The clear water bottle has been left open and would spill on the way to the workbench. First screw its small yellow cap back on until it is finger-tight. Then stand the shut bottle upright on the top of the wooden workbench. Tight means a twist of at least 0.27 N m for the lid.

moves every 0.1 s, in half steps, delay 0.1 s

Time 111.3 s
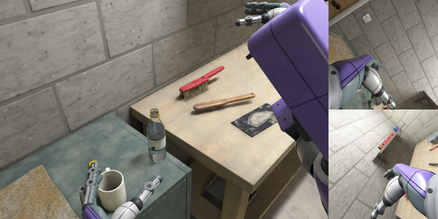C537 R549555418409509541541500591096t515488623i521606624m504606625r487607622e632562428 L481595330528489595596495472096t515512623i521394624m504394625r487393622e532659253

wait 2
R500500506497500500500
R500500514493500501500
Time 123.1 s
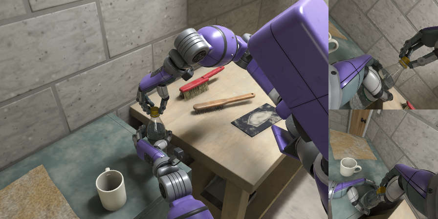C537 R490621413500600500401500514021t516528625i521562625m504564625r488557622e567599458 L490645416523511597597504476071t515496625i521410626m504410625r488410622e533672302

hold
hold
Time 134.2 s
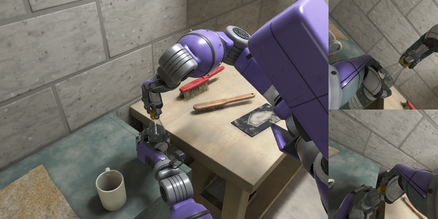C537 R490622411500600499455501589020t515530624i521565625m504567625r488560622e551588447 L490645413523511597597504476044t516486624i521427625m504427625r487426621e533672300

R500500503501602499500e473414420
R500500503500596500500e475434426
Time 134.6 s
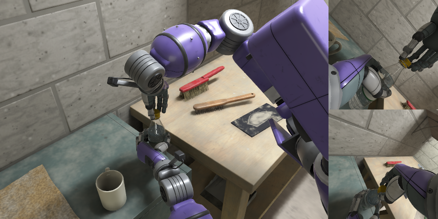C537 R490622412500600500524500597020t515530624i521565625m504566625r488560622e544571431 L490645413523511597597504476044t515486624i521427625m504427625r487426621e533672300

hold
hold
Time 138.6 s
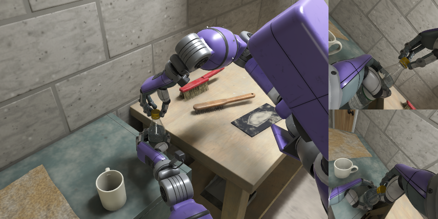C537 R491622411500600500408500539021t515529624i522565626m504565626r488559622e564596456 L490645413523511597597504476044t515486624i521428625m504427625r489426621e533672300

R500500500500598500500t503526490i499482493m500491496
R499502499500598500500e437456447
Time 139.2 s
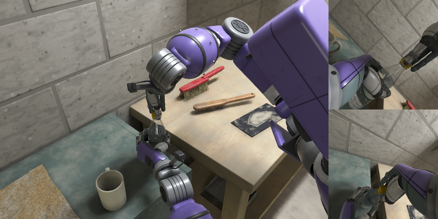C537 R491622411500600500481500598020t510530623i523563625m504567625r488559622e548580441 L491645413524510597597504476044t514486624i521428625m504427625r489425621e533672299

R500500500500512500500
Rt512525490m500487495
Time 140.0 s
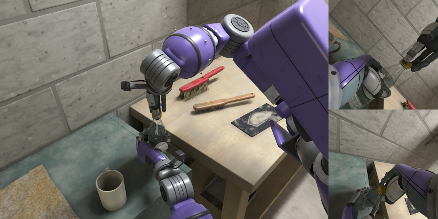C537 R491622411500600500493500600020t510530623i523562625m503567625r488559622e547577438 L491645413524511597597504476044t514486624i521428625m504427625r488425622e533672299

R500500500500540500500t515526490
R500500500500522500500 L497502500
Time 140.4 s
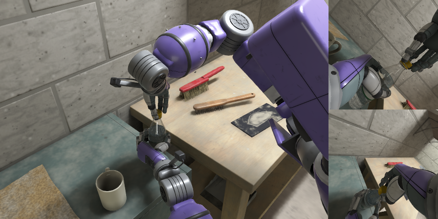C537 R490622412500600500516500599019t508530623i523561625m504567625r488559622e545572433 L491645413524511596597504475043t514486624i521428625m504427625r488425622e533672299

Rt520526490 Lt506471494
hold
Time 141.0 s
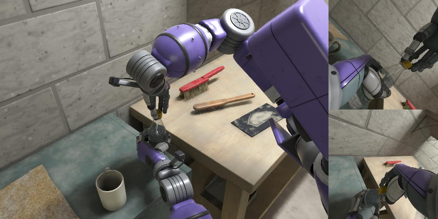C537 R490622412500600500520500598019t508530623i523561625m504567625r488559622e545571431 L491645413524511596597504475043t514486624i521428625m504427625r488425622e533672299

R503500500500512497500
Rt520529489i497485495m501484495r500499500
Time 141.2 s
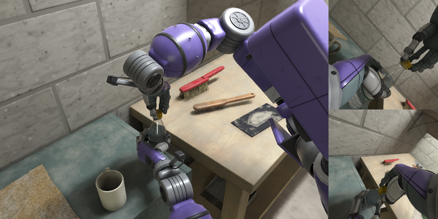C537 R491622411500600500527500596019t509530623i522560625m504568626r488559622e544570430 L491645413524511596597504475043t514486624i521428625m504427625r488425622e533672299

R501500501500504500500 Lt508471494r500506499
Rm500484494r500498500
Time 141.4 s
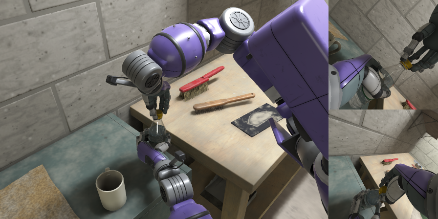C537 R491622412500600500528500596019t509530623i522560625m504568626r488559622e544570430 L491645413524511596597504475043t514486624i521428625m504427625r488425622e533672299

hold
Rt514523492i499489496m500487495r500498500
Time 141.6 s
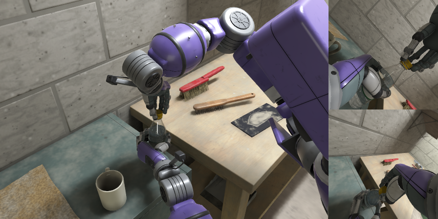C537 R490622412500600500528500596019t509530624i522559625m503567626r488558622e544570430 L491645413524511596597505475043t514486624i521428625m504427625r488425622e533672299

R501500499499500499500t506508499i499497499m501496499r500500499
R501500499499496499500t501500500i500501500m501501500r500501500
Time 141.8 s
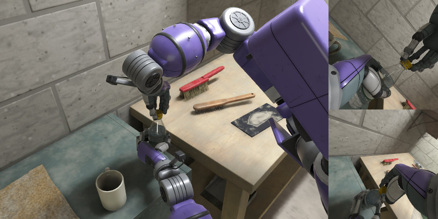C537 R490622412500600500527500596019t508529623i522559625m503567626r488557622e544570430 L491645413524511596597505475043t514486624i521428625m504427625r488425622e533672299

R503502500500492500500t501499500i499502500m501501500r500503500
R503502500500488500500t504499500i500502500m500502500r500503500
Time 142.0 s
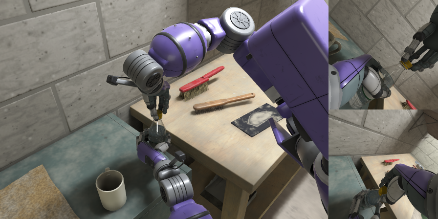C537 R490622411500600500525500597021t505528624i522560625m504568626r488558621e545570430 L491645413524511596597505475043t514486624i521428625m504427625r488425622e533672299

R503500500500480500500t504498500i499502500m500502500r500504500 L497502500500498497500
R501500499500472500500t505494500i499508500m500505500r500508500
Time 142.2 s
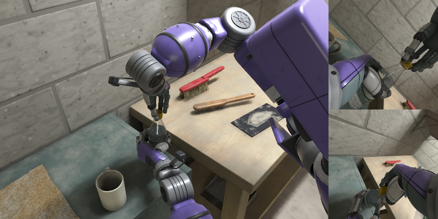C537 R490622412500600500521500598023t506527623i522561625m504570626r488560622e545570431 L491645413524511597597505476043t515486624i521428625m504427625r488425622e533672299

R500500500500468500500t505490500i500516500m500510499r500514500
R501496501501466499500t505486501i499523499m500513499r500518500 L497500500
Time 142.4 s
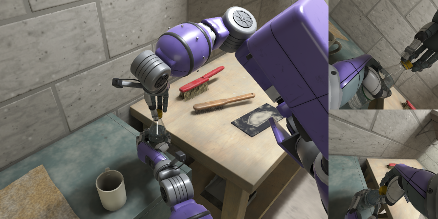C537 R490622411499600500511500599027t509526623i522563625m504571626r488563622e547570432 L491645413523510597597505476044t515487624i521428625m504428625r488426622e534673299

R501484501501472499500t504487500i498526498m500513499r500514500e511512520
R500470500500480500500t502491501i499511500m500506500r500512500 L501496501
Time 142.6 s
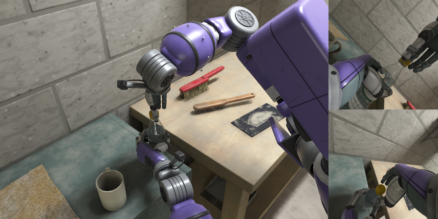C537 R491621412500600501495499600050t513516624i522580625m504581625r488576622e548570434 L490645413523511597597504476043t519486624i521427625m504428625r487427621e534673299

R500454500500478503500i500501501m500501500 L503486503
R500440500503474509500t501498500i501495501 L510472504500502500500
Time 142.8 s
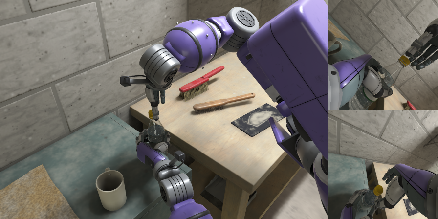C537 R490617412500600500488500599062t514510624i521589624m504586625r487583622e549571436 L490645413523511597597503476043t519486624i520427625m504428625r487427621e534673300

R500438500505476514500e521498516 L527468513500506500500t501472494r501504499e480482503
R497444500507480518500i500498500e514510517 L545472523500510500500e477478503
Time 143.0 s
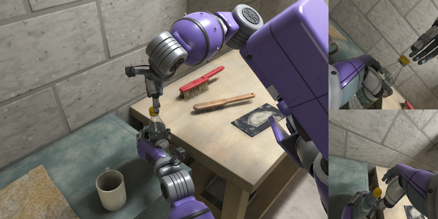C537 R490612412497600501480498598061t514509625i521586625m504585625r487585622e552570437 L491643414524511597597504476043t519486624i520427625m504428625r487427621e533672300

R496452501508482520500e514510517 L562480535501514501500t500472494e479480507
R496454501510482521500e515510516 L576486543501518501500e479476510
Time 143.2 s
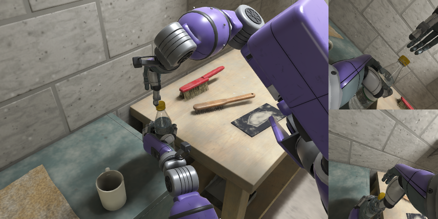C537 R490606412490599503472494596060t515509624i521585625m504585625r487585622e554571439 L496640416527511596596504472043t519486624i520427625m504428625r488427621e531670300

R499462501507486518500e513508513 L583492545500520500500e476472512
R499474501504490513500e510506510 L582496543500520500500t499472494e474466514
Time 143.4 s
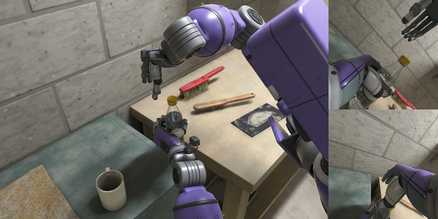C537 R489599412480598506465487593060t515509624i521584625m504585625r487585622e555572441 L507638422535510593593504464043t519486624i520427625m504428625r488427621e528667302

R497488500 L582500543500520500500e474462517
R499496499501498504500 L583500545500520500500e486472528
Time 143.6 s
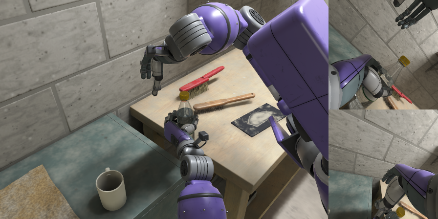C537 R489597412476597506463485592060t515509624i521584625m504585625r487585622e557573442 L516638427542510590590505457043t518486624i520427625m504428625r488427621e526664303

L580502545501518501500e502490537
L577504542500518503500e509494541
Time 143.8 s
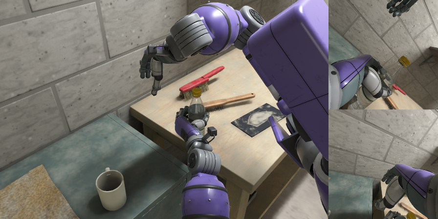C537 R488597412475596507463484591060t515509624i521584625m504585625r487585622e557572442 L526638432548510587587505451043t517486624i520427625m504428625r488427621e524661307

L574508539499518501500e511496540
L566514536500516500500e512498536
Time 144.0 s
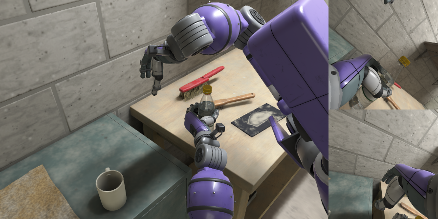C537 R488597412474596507463484591060t515509624i521584625m504585625r487585622e557573442 L534639437554510583583506445043t517486624i520427625m504428625r488427621e525660311

L553522529500512500500e514502526
L541528522500508500500t499472494e514504517
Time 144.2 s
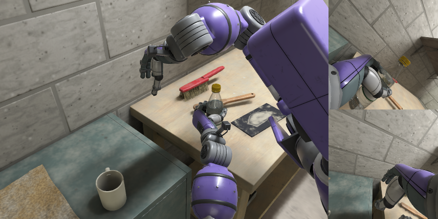C537 R488597412474596507463484591060t515509624i521584625m504585625r487585622e557573442 L542641440559510580580506440043t517486624i520427625m504428625r488427621e527660315

L527534513500506500500e514510509
L514534506e510512502
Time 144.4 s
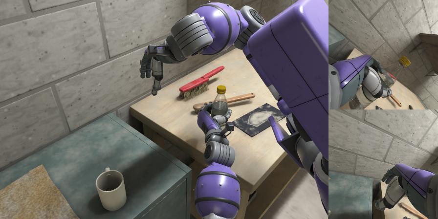C537 R488597412474596507463484591060t515509624i521584625m504585625r487585622e557572442 L546644442561510579578506438043t516486624i520428625m504428625r488426622e529661317

L504530501e506510497
L500520500e506506497
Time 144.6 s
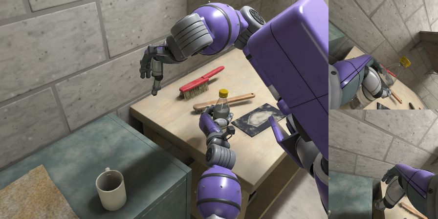C537 R488597412475596507463484591060t515509624i521584625m504584625r487585622e557573442 L547648443562510578578506438043t515486624i520428625m504427625r488426622e530662318

L499510499e503502497
hold
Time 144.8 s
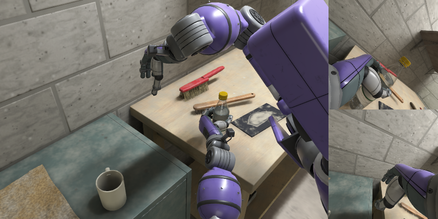C537 R488597412474596507463484591060t515509624i521584625m504585625r487585622e557573442 L547650443562510578578506438043t515486624i520428625m504427625r488426622e531663317

L499502499499500501500
hold
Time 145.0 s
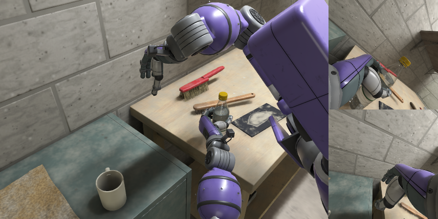C537 R488597412474596507463484591060t515509624i521584625m504584625r487585622e557572442 L547650443562510578578506438043t516486624i520428625m504427625r488426622e531663317

Lt500479497i500511498m500507498r500504499
L501502501500498500500t500493499i500504499m500502499r500501500
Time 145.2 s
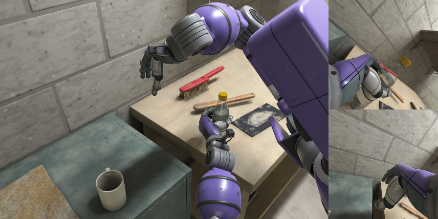C537 R488597412474596507463484591060t515509624i521584625m504585625r487585622e557572442 L547650443562510578578506438043t516486624i521428625m504427625r488426622e531663317

L501502501500496500500t499500500i500499500m500499500r500499500
L500502500500494500500t499501500r500498500
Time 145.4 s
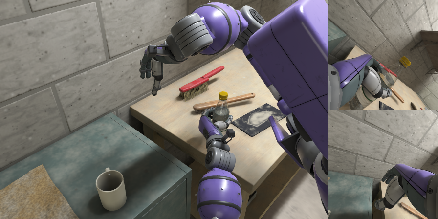C537 R488597412474596507463484591060t515509624i521584625m504585625r487585622e557572442 L547650443561510578578506438044t516487624i521427625m504427625r488426622e531664317

L500502500500494500500t499501500i500498500m500498500r500498500
L500502500500496500500t499501500i500498500m500498500r500497500
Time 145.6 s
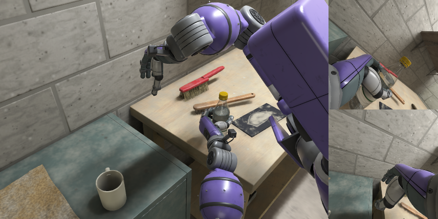C537 R488597412474596507463484591060t515509624i521584625m504585625r487585622e557572442 L547650443559510580580506440048t516489624i521426625m504426625r488424622e533665317

L501500501500496500500t499503500i500493500m500493500r500494500
L501500501500494500500t499508500i500488500m500488500r500489500
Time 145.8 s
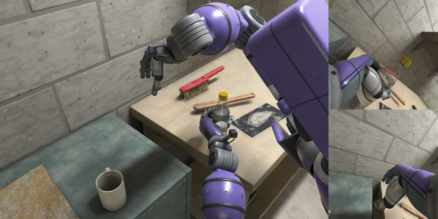C537 R488597412474596507463484591060t515509624i521584625m504584625r487585622e557572442 L546650443558511581581506441051t516490624i521424625m504424625r488423622e534667317

L499498499500494500500t499512500i500484500m500484500r500485500
L493498490t500515500i500483500m500482500r500483500
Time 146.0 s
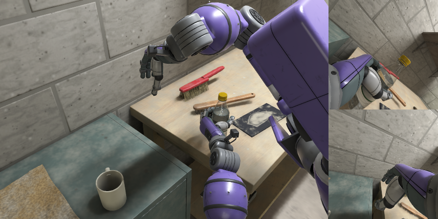C537 R488597412475596507463484591060t515509624i521584625m504585625r487585622e557572442 L547650443557511582582506443058t515492624i521419625m504419625r488418622e536668318

L486498480t500510500i500487500m500487500r500487500
L481496469t500504500i500493500
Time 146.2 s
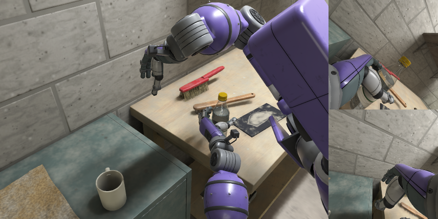C537 R488597412474596507463484591060t515509624i521584625m504585625r487585622e557572442 L546650441555511583583506444084t515504625i521405625m504405626r488405622e536669317

L474490459
L464486449
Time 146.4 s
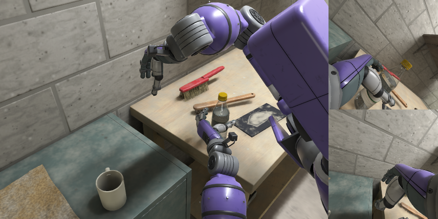C537 R488597412474596507463484591060t515509624i521584625m504585625r487585622e557572442 L543649438555511583583506444090t515506624i521401625m504401625r488401622e534669314

L458482440
L457476436e471488439
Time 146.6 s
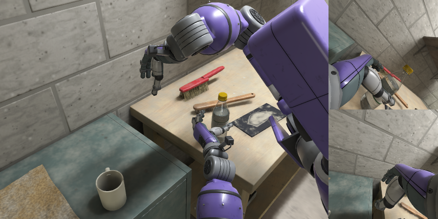C537 R488597412474596507463484591060t515509624i521584625m504585625r487585622e557572442 L539648431555511583583506444090t515506625i521401625m504401625r488401622e531667308

L460474439e475486443
L468478453e475482452
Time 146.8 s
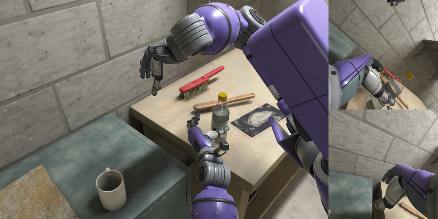C537 R488597412474596507463484591060t515509624i521584625m504585625r487585622e557573442 L534645424555510583583506444090t515506625i521401625m504401625r488400622e528666301

L476484467
L487490481
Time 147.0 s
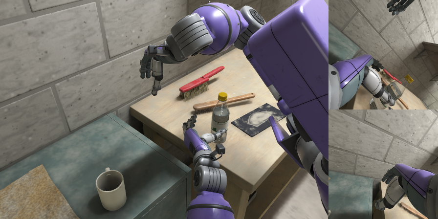C537 R488597412474596507463484591060t515509624i521584625m504585625r487585622e557573442 L532643420555511583583506444090t515506625i521401625m504401625r488400622e525664296

hold
hold
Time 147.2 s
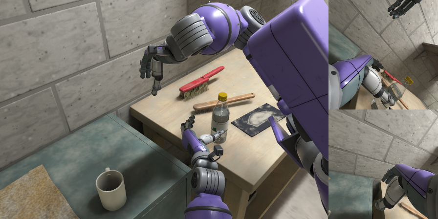C537 R488597412474596507463484591060t515509624i521584625m504585625r487585622e557573442 L530642418555511583583506444090t515506625i521401625m504401625r488400622e523663293

hold
hold
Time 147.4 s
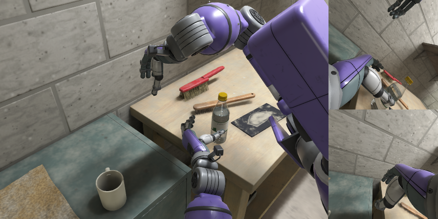C537 R488597412474596507463484591060t515509624i521584625m504585625r487585622e557573442 L530642418555511583583506444090t515506625i521401625m504401625r488400622e523663293

hold
hold
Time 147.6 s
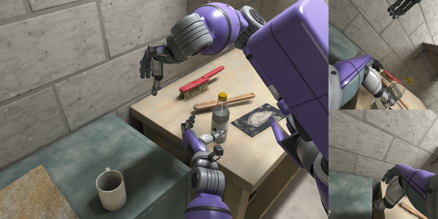C537 R488597412474596507463484591060t515509624i521584625m504585625r487585622e557573442 L530642418555511583583506444090t515506625i521401625m504401625r488400622e523663293

hold
hold
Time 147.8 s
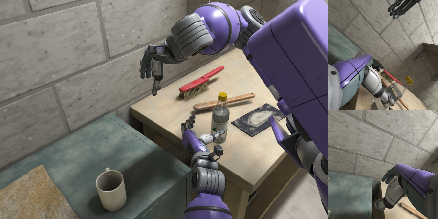C537 R488597412474596507463484591060t515509624i521584625m504585625r487585622e557573442 L530642418555511583583506444090t515506625i521401625m504401625r488400622e523663293

hold
hold
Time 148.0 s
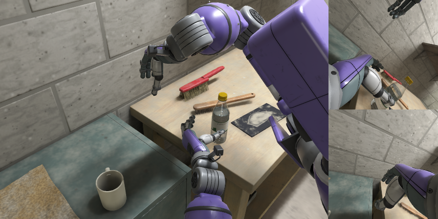C537 R488597412474596507463484591060t515509624i521584625m504585625r487585622e557573442 L530642418555511583583506444090t515506625i521401625m504401625r488400622e523663293

done
